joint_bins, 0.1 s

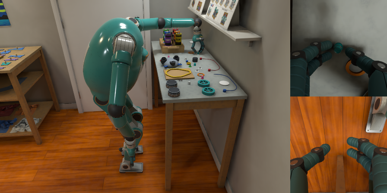R joints 8 36 -61 65 4 -28 -25, 41 -310 314, -1 -1 -100, -1 100 -1, 30, tips 0 -24 145, 12 23 147, -12 23 147. L joints 84 66 -54 69 81 -85 35, 628 379 845, 11 0 -99, -96 -26 -11, 23, tips 0 20 145, 12 -20 147, -12 -20 147. Torso joints 411. Base. Camera 140 -1322 1435, 1 86 -51, 100 -4 -4

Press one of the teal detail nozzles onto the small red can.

128 128 128 128 128 128 128 59 128 128 128 128 128 128 128 128 128 132 121 126 114 129 121 122 29 128 128 128 128 128 128 128 128 128 128 128 128 128
